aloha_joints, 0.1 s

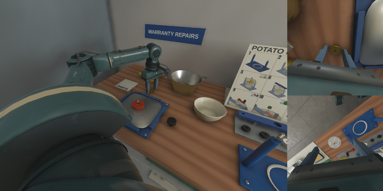R joints 119 49 -86 92 -68 115 -131, 432 -258 1054, 0 0 -100, 0 100 0, 110. L joints 76 79 -72 91 87 -93 105, 429 489 818, 1 0 -100, -100 -6 -1, 47. Torso joints 248. Base. Head 55 38. Camera 79 71 1189, 46 65 -61, 82 -58 0
[1.319, 1.370, -1.262, 1.581, 1.519, -1.623, 1.832, 0.43, 2.078, 0.851, -1.498, 1.608, -1.192, 2.000, -2.287, 1.00, 0.248, 0.000, 0.000, 0.000, 0.956, 0.656]

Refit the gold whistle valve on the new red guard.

[1.309, 1.371, -1.266, 1.581, 1.517, -1.609, 1.832, 0.43, 2.078, 0.851, -1.498, 1.608, -1.192, 2.000, -2.287, 1.00, 0.248, 0.000, 0.000, 0.000, 0.955, 0.656]
